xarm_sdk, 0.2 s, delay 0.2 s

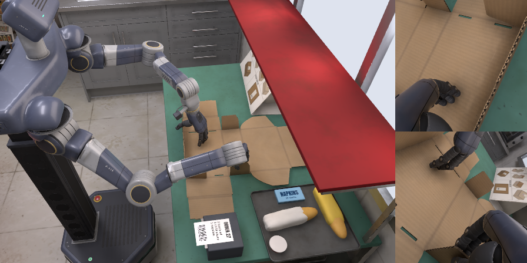R 642 -185 66, 28 -1 -96, 5 100 0, 0, tips 14 38 125, 21 52 125, 4 52 126, -13 52 122, -28 50 110. L 479 14 42, -40 24 -88, -75 46 47, 96, tips 15 9 123, 21 -107 123, 4 -103 125, -12 -106 122, -28 -105 102. Base. Camera 424 -879 982, 7 69 -72, 99 -12 -1
right.set_servo_cartesian([642.3, -185.5, 65.5, -179.9, 16.2, 177.4])
right.set_gripper_position(0)
right.move_thumb(14.3, 38.3, 124.6)
right.move_index(20.9, 52.0, 125.1)
right.move_middle(3.7, 51.9, 125.9)
right.move_ring(-12.7, 51.6, 122.2)
right.move_little(-27.5, 50.4, 109.6)
left.set_servo_cartesian([479.3, 13.9, 42.3, 151.8, 0.0, -121.2])
left.set_gripper_position(850)
left.move_thumb(15.1, 9.2, 123.1)
left.move_index(21.2, -106.7, 123.2)
left.move_middle(4.1, -103.0, 124.8)
left.move_ring(-12.5, -106.5, 121.8)
left.move_little(-27.9, -104.5, 102.1)
base.move(0.0, 0.0, 0.0)

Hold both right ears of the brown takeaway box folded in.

right.set_servo_cartesian([599.2, -183.7, 63.5, -180.0, 27.3, 177.3])
right.move_thumb(19.4, 70.5, 109.7)
right.move_index(19.8, 38.0, 118.4)
right.move_middle(4.8, 41.3, 120.3)
right.move_ring(-11.6, 45.5, 119.2)
right.move_little(-27.0, 48.8, 109.4)
left.set_servo_cartesian([478.0, 18.1, 28.0, 148.7, 0.0, -120.9])
left.set_gripper_position(849)
left.move_thumb(15.0, 7.2, 123.8)
left.move_index(20.9, -100.1, 125.6)
left.move_middle(1.0, -128.4, 119.0)
left.move_ring(-12.4, -107.3, 122.2)
left.move_little(-27.6, -104.5, 102.2)
base.move(-0.1, 0.1, 0.0)
